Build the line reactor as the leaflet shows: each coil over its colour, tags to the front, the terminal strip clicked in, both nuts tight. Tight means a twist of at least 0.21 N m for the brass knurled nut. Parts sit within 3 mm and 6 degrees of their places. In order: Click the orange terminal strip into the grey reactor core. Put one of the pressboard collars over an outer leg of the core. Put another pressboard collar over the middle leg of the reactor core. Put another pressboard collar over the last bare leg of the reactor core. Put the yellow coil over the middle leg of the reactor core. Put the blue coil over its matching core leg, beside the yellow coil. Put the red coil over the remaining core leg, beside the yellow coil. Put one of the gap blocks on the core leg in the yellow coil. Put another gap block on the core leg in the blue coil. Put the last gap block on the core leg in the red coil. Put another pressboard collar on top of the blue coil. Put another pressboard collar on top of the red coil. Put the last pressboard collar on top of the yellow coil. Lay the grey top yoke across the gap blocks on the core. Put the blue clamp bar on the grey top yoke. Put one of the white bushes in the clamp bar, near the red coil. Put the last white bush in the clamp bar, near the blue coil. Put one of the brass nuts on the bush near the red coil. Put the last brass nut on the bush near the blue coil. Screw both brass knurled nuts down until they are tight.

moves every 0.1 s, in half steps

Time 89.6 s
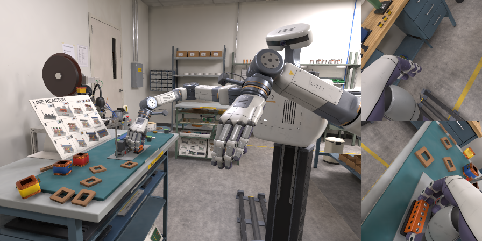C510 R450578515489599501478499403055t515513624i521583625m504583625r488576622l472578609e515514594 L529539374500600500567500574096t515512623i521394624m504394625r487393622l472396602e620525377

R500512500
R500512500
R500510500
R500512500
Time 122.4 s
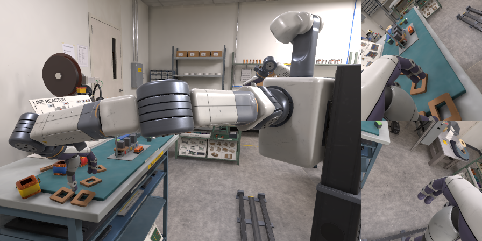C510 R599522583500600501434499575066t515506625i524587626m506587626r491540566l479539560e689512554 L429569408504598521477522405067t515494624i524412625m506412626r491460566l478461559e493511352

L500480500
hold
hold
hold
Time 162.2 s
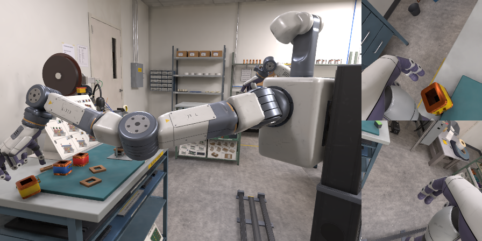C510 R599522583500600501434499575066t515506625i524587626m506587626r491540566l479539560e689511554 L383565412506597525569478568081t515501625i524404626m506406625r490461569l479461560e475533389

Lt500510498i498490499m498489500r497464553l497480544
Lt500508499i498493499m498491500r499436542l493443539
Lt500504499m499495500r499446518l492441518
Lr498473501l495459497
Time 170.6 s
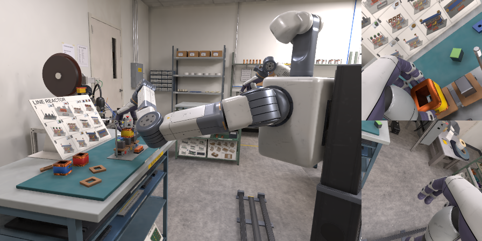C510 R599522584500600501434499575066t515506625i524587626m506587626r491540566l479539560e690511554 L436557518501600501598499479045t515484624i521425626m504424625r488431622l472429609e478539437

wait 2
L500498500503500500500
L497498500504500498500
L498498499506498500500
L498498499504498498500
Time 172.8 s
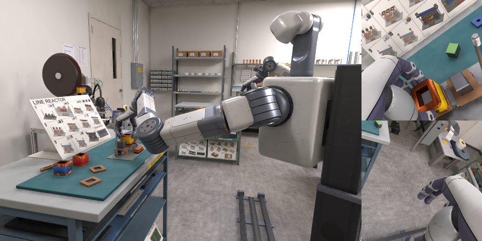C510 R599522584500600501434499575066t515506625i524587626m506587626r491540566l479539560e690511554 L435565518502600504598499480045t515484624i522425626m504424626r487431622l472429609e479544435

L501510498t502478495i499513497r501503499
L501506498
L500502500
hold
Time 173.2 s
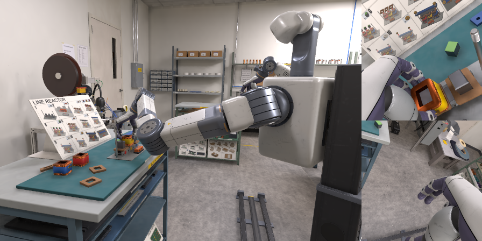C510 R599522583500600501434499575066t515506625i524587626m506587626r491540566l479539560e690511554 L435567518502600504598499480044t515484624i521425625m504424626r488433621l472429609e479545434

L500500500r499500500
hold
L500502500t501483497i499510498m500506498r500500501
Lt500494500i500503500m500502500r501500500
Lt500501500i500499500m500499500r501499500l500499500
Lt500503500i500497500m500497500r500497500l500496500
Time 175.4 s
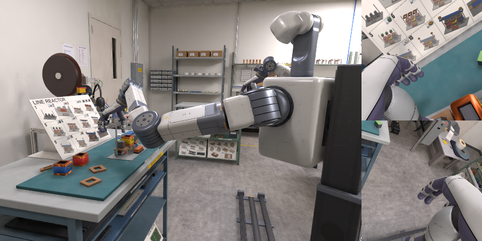C510 R599522583500600501434499575066t515506625i524587626m506587626r491540566l479539560e689511554 L420557507501600503598499482077t515499624i521407625m504407625r488407622l472406607e475538430

L407510421
L417512413499494502500
L426514406
L438512395499494502500
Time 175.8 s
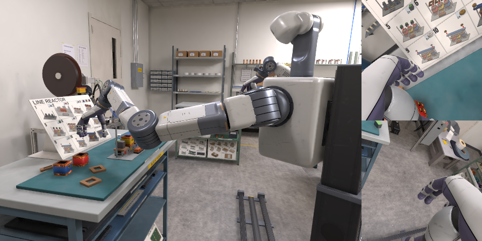C510 R599522584500600501434499575066t515506625i524587626m506587626r491540566l479539560e689511554 L404559491501600502599499486077t515499624i521407625m504407625r488407622l472406607e473536422

L450512390499494502500
L463512385499494502500
L473512383499496502500e500502409
L478514382497496500500e505498406
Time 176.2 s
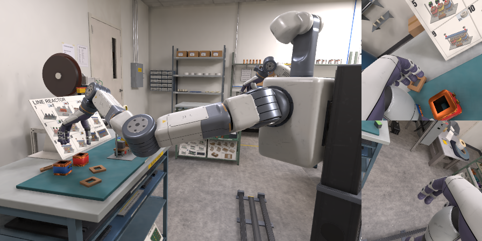C510 R599522584500600501434499575066t515506625i524587626m506587626r491540566l479539560e689511554 L396561469500600501599500489077t515499624i521407625m504407625r488407622l472406607e473538406

L481518388497494500500e510496410
L487522409
L490524435
L495516466
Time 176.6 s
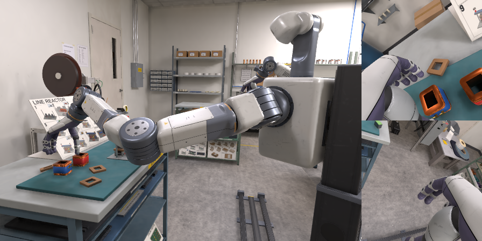C510 R599522583500600501434499575066t515506625i524587626m506587626r491540566l479539560e689511554 L393565451500600500600500492077t515499624i521407625m504407625r488407622l472406607e475537392

L498508487
hold
hold
hold
hold
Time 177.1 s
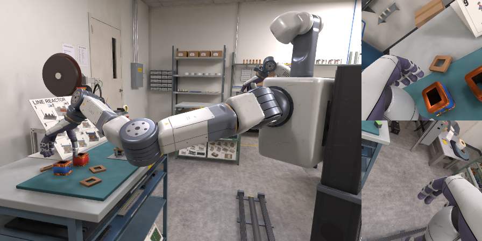C510 R599522583500600501434499575066t515506625i524587626m506587626r491540566l479539560e689511554 L393566449500600500600500492077t515499624i521407625m504407625r488407622l472406607e475537390

Le498484493
Le496470486
Le496462483
Le496458483
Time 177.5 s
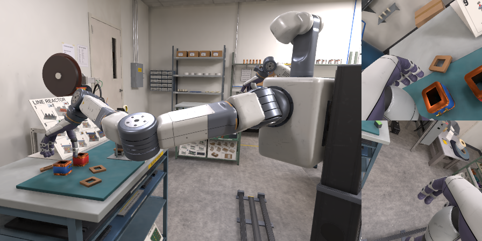C510 R599522583500600501434499575066t515506625i524587626m506587626r491540566l479539560e689511554 L393566449500600500600500492077t515499624i521407625m504407625r488407622l472406607e475533388

Le496458486
Le498460487
Le497468495
Le499466492
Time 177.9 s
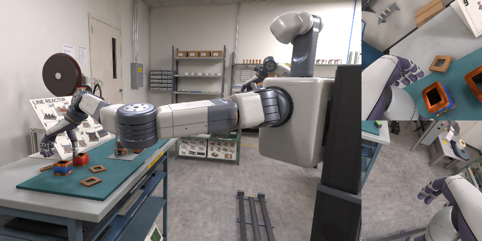C510 R599522583500600501434499575066t515506625i524587626m506587626r491540566l479539560e689512554 L393566449500600500600500492077t515499624i521407625m504407625r488407622l472406607e474526386

Le498470496
Le498468496
Re501498498 Le500466497
Le498466499
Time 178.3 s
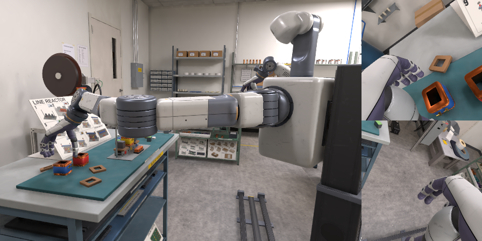C510 R599522583500600501434499575066t515506625i524587626m506587626r491540566l479539560e689511554 L393566449500600500600500492077t515499624i521407625m504407625r488407622l472406607e474519386

Re504494495 Le500468500
Re500502500 Le500466500
Le500468503
Le502470501
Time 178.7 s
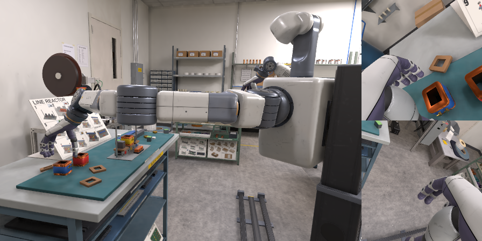C510 R599522583500600501434499575066t515506625i524587626m506587626r491540566l479539560e689511554 L393566449500600500600500492077t515499624i521407625m504407625r488407622l472406607e474513386

Le500466506
Le502468504
Le502466507
Le502462510
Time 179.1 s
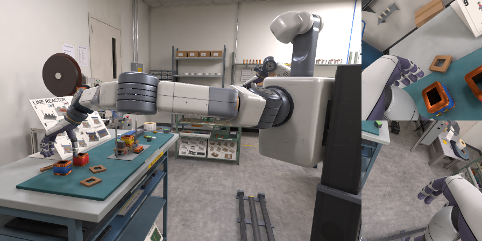C510 R599522583500600501434499575066t515506625i524587626m506587626r491540566l479539560e690511554 L393566449500600500600500492077t515499624i521407625m504407625r488407622l472406607e474507386

hold
hold
hold
L500504500
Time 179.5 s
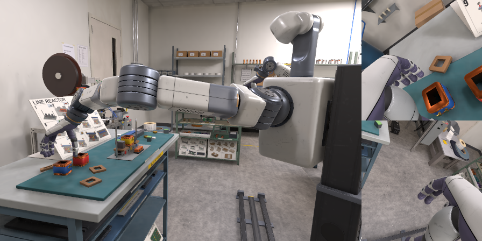C510 R599522583500600501434499575066t515506625i524587626m506587626r491540566l479539560e689511554 L393566449500600500600500492077t515499624i521407625m504407625r488407622l472406607e475504387

L497516500500498500500
L493530502
L493540502e493528508
L495542503e495530506
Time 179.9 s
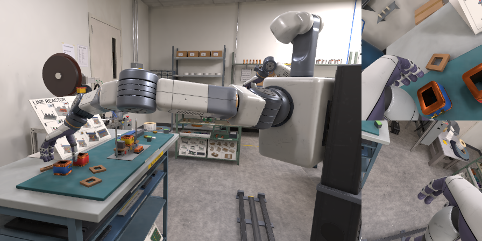C510 R599522584500600501434499575066t515506625i524587626m506587626r491540566l479539560e689511554 L392571450500600500600500493077t515499624i521407625m504407625r488407622l472406607e474506389

L498536499e496526502
L498526499e497514503
L500512500
hold
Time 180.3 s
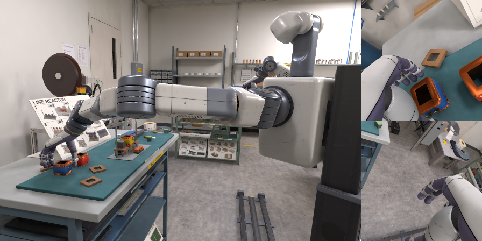C510 R599522583500600501434499575066t515506625i524587626m506587626r491540566l479539560e689511554 L392576449500600500600500493077t515499624i521407625m504407625r488407622l472406607e473509389

hold
hold
Lt500494500i500506500m500506500r500506500l501505502
Lt500488500i500512500m500512500r500512500l501511502
Lt500488500i500512500m500512500r500512500l500511501
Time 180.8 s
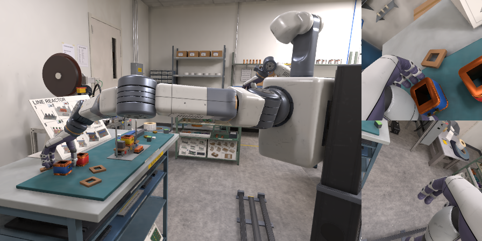C510 R599522583500600501434499575066t515506625i524587626m506587626r491540566l479539560e689511554 L392576450500600500600500493060t515491625i521416626m504416625r488416622l473415610e473509389

Lt500489500i500512500m500512500r500512500l500511500
Lt500501500i500499500m499500500r500504500l500504500
Lt500495500i500501500m500499500r500501500
Lt501485498i500505499m500501499
Lt501477497i500511499m500504499
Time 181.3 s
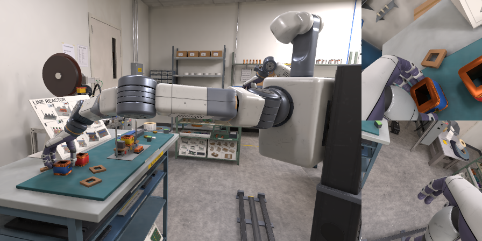C510 R599522583500600501434499575066t515506625i524587626m506587626r491540566l479539560e690511554 L392576450500600500600500493052t515487625i521421625m504419625r488422622l473421609e473509389

Lm500504499
Lt501477496i499515498m500509499r500505500l500505500
Lt501477496
Lt501479495i499515497m500509498r500506500l500505500
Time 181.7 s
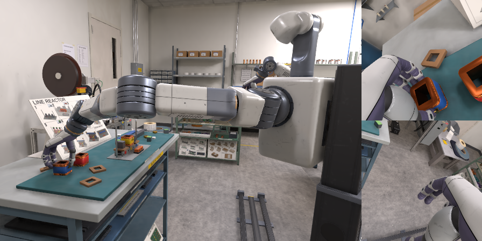C510 R599522584500600501434499575066t515506625i524587626m506587626r491540566l479539560e690511554 L392576450500600500600500493045t515482624i521422626m504421625r488426622l473424609e473509389

Lm500509498
Lt502478495i500514498r500502500
L500486500
L502462501
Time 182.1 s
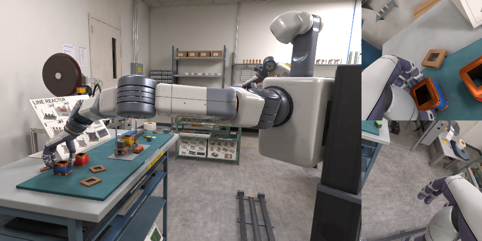C510 R599522584500600501434499575066t515506625i524587626m506587626r491540566l479539560e690511554 L392575449500600500600500493045t515482624i521423626m504422625r487428622l473427609e473509389

L502430513502502501500
L506404529
L512398556500504500500e497460534
L517410584500504500500
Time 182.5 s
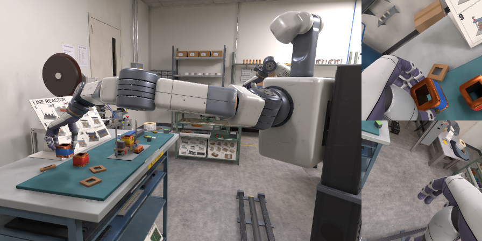C510 R599522583500600501434499575066t515506625i524587626m506587626r491540566l479539560e689511554 L393558456500600501600500491045t515483624i521423626m504422625r487428622l473427609e473505391

L519436605498506499500
L522460618
L525476623499504502500
L529482624499504502500
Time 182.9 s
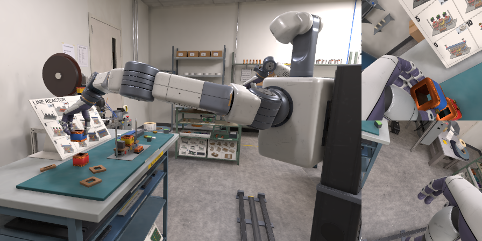C510 R599522584500600501434499575066t515506625i524587626m506587626r491540566l479539560e689511554 L397551479500600500599500488045t515483624i521423626m504422625r487428622l473427609e472500407

L537484621499504502500e506488596
L546482618500504500500e513482591
L558482612502504501500
L568482605502504501500
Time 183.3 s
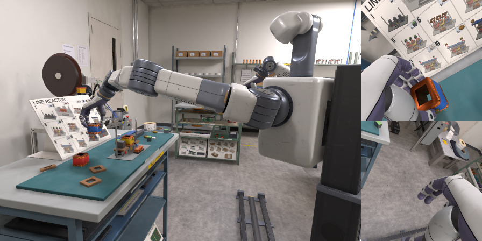C510 R599522584500600501434499575066t515506625i524587626m506587626r491540566l479539560e689511554 L406548501500600500599500485045t515483624i521423626m504422625r487428622l473427609e474497424

L580484597500504500500
L591484591500506500500e518482553
L595484586e520478550
L597488583500504500500e523480550
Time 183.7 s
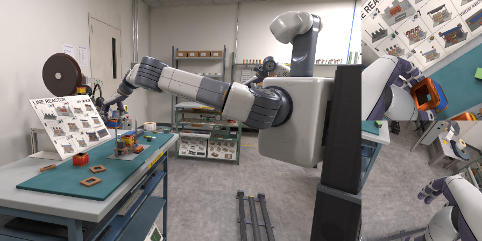C510 R599522584500600501434499575066t515506625i524587626m506587626r491540566l479539560e689511554 L422546519500600500598500483045t515483624i521423626m504422625r487428622l473427609e477494435

L596504579500504500500e522492551
L590526574500506500500e520502553
L570546556
L543558535
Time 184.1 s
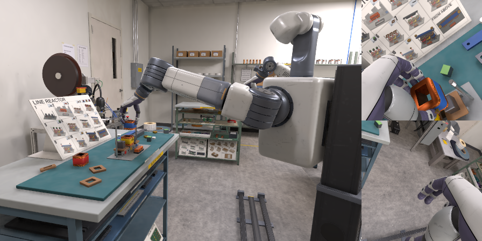C510 R599522584500600501434499575066t515506625i524587626m506587626r491540566l479539560e689511554 L438552532499600500598501480045t515483624i521423626m504422625r487429622l473427609e481494445

L519548514500502500500
L506526502
hold
hold
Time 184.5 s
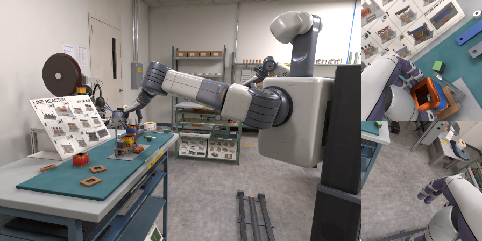C510 R599522583500600501434499575066t515506625i524587626m506587626r491540566l479539560e689511554 L439557533499600500598501479045t515483624i521423626m504422625r487429622l473427609e481497446

hold
L500496500
hold
hold
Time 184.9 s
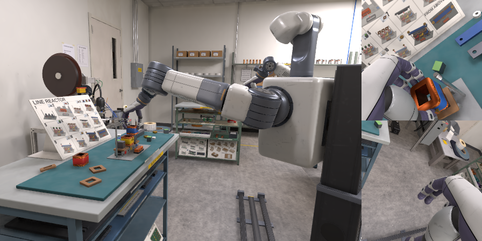C510 R599522584500600501434499575066t515506625i524587626m506587626r491540566l479539560e689511554 L439557533499600500598501479045t515483624i521423626m504422625r487429622l473427609e481497446

hold
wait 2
L500500500
L500502500
L503506500
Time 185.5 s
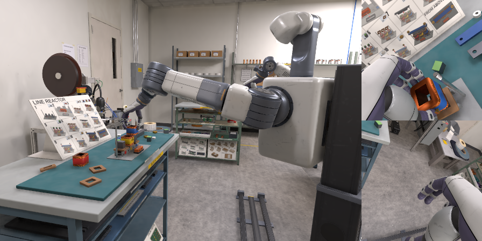C510 R599522584500600501434499575066t515506625i524587626m506587626r491540566l479539560e689511554 L439558533499600500598501479045t515483624i521423626m504422625r487429622l473427609e481498446

L503508500
L503510500
L500510500
L500510500
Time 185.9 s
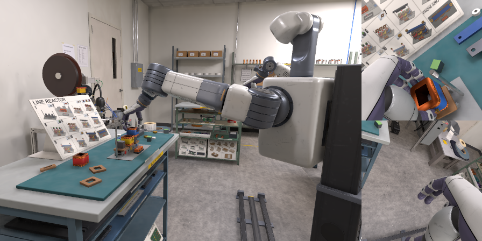C510 R599522584500600501434499575066t515506625i524587626m506587626r491540566l479539560e689511554 L439560533499600500598501479045t515483624i521423626m504422625r487429622l473427610e480499446

L500508500
L501508498
L501508498
L501510498
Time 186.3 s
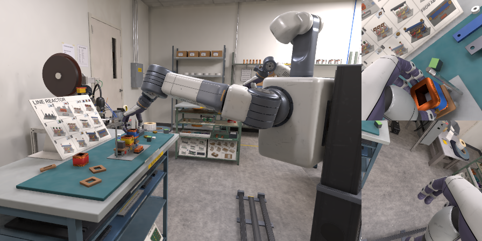C510 R599522584500600501434499575066t515506625i524587626m506587626r491540566l479539560e689511554 L439562533499600500598501479045t515483624i521423626m504422625r487429622l473427610e480500446

L500508500
L500508500
L500508500
L501510498
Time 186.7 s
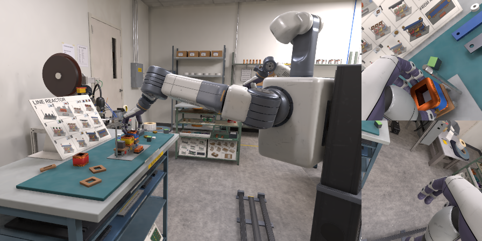C510 R599522584500600501434499575066t515506625i524587626m506587626r491540566l479539560e689511554 L439564533499600500598501479045t515483624i521423626m504422625r487429622l473427609e480501447

L501510498
L501510498
L500510500
L500506500
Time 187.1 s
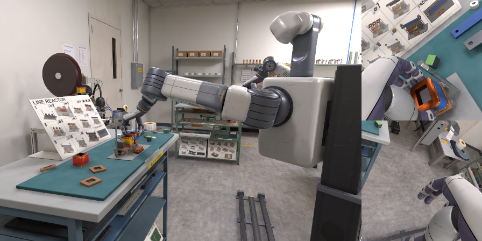C510 R599522584500600501434499575066t515506625i524587626m506587626r491540566l479539560e689511554 L439567533499600500598501479045t515483624i521423626m504422625r487429622l473427609e480502447

hold
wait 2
L502502501t500489498i500507499m500504499
Lt501500500i500500501m500501500
Lt500502500i500498500m500498500r500498500l500498500
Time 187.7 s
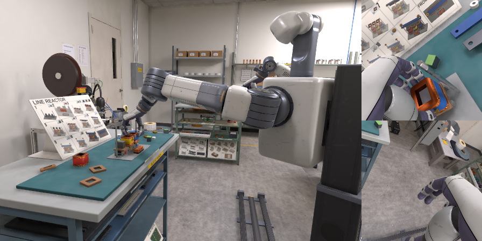C510 R599522583500600501434499575066t515506625i524587626m506587626r491540566l479539560e689511554 L439567533499600500598501479046t515483624i521422626m504422625r487429622l473427609e480502447

Lt500504500i500496500m500496500r500495500l500495500
Lt500512500i500490499m500489500r500484500l500487500
Lt500519499i500486499m500486500r500483500l500484499
Lt500521499i500490500m500491500r500485499l500488498
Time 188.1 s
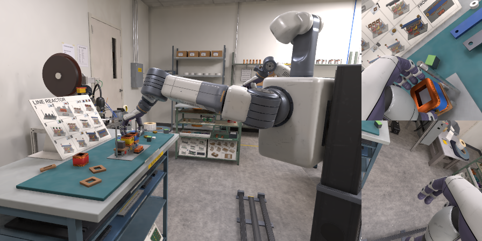C510 R599522584500600501434499575066t515506625i524587626m506587626r491540566l479539560e689511554 L439567533499600500598501479062t515488624i521411625m504411625r487414622l472413609e480502447

Lt500521498
Lt500504500l500497499
Lt500495501
L498500499t500493501
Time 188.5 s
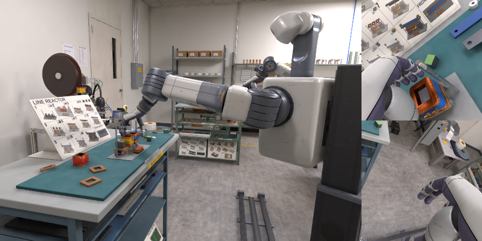C510 R599522583500600501434499575066t515506625i524587626m506587626r491540566l479539560e689511554 L439567533499600500598501479081t515504624i522407626m504407625r487407621l472407608e480503447

Le501494498
L500484497
L500456494
L493438472
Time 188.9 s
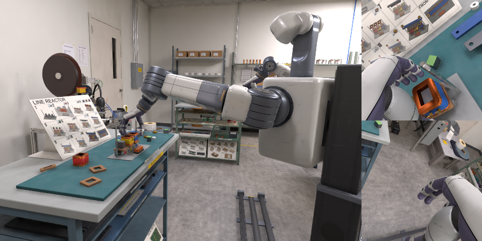C510 R599522584500600501434499575066t515506625i524587626m506587626r491540566l479539560e689511554 L439564533499600500598501479077t515499624i522407626m504407625r487407621l472406607e480500446

L485440436e480462429
L478458401e472464398
L475476383e471476384
L474490378e475490380
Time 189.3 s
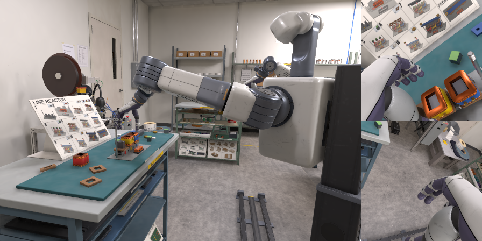C510 R599522583500600501434499575066t515506625i524587626m506587626r491540566l479539560e690511554 L436555517499600500598501479077t515499624i522407626m504407625r487406621l472406607e476494430

L472498377e481500379
L472500377e488506380
L472500377e495512381
L474500378500490500500e502514392
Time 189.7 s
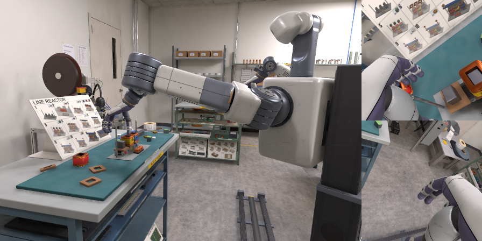C510 R599522584500600501434499575066t515506625i524587626m506587626r491540566l479539560e690511554 L431555493499600500598501479077t515499624i522407626m504407625r487406621l472406607e473495406

L474500378501472498500e507512407
L474502378500456500500
L472502380498446499500
L472500380498440499500
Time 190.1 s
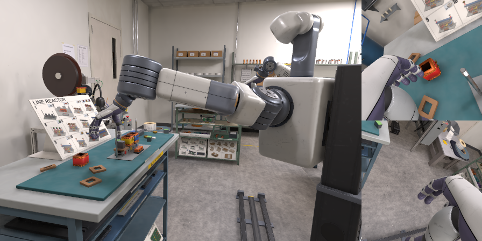C510 R599522583500600501434499575066t515506625i524587626m506587626r491540566l479539560e690511554 L426555470499600500600501503077t515499624i522407626m504407625r487406621l472406607e475498390

L472500377498436499500
L472500377500438500500
L472500377500438500500e513514455
L474500378498438499500e513510461
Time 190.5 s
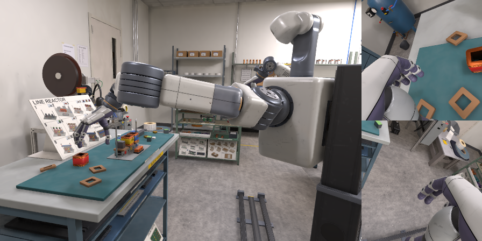C510 R599522583500600501434499575066t515506625i524587626m506587626r491540566l479539560e690511554 L421555446499600501590500543077t515499624i522407626m504407625r487406621l472406607e477502380

L472500380498438499500
L474502378498438499500
L472500377497438500500
L472500377497438500500
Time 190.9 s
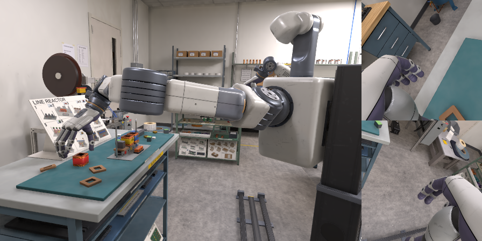C510 R599522584500600501434499575066t515506625i524587626m506587626r491540566l479539560e689511554 L417555423500600500566500575077t515499624i522407626m504407625r487406621l472406607e480505373

L472500377498438499500
L474502378500438500500
L472502380500440500500
L474502378499438502500e504502493
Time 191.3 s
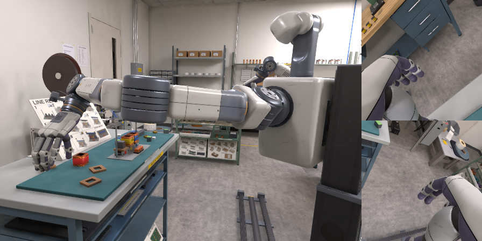C510 R599522584500600501434499575066t515506625i524587626m506587626r491540566l479539560e689511554 L412555399500600501530499595077t515499624i522407626m504407625r487406621l472406607e482508368

L474500378497438500500e502496501
L474502381497440500500e496494510
L474504381500442500500e487494521
L476510394499446502500
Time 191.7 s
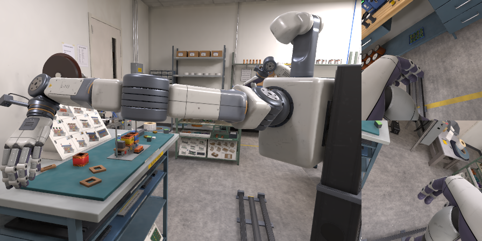C510 R599522584500600501434499575066t515506625i524587626m506587626r491540566l479539560e689511554 L407556376500600500490500600077t515499624i522407626m504407625r487406621l472406607e481507370

L482516415499454502500
L487516446499470502500
L494510473
L498502493500496500500
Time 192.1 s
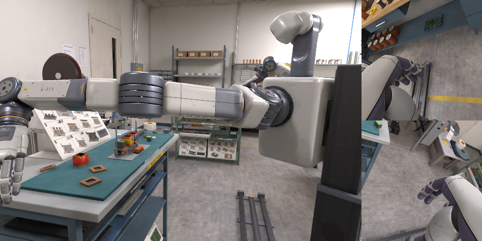C510 R599522584500600501434499575066t515506625i524587626m506587626r491540566l479539560e689511554 L404558364500600500468500595077t515499624i522407626m504407625r487406621l472406607e479507375

L500500500
hold
hold
hold
hold
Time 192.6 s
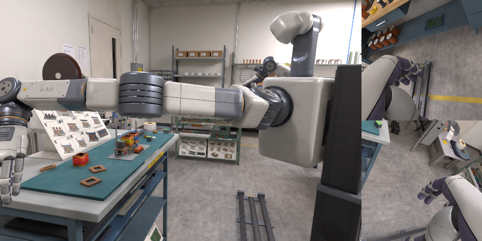C510 R599522584500600501434499575066t515506625i524587626m506587626r491540566l479539560e689511554 L404558364500600500468500595077t515499624i522407626m504407625r487406621l472406607e478507376

B501499496
B504496485
B507490468
B511485452
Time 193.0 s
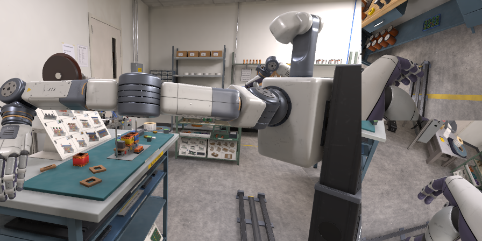C510 R605522585500600501437499577066t515506625i524587626m506587626r491540566l479539560e695511553 L401559374500600501472499596077t515499624i522407626m504407625r487406621l472406607e476507383

B515482439
B517480430
B518479427
B520481428
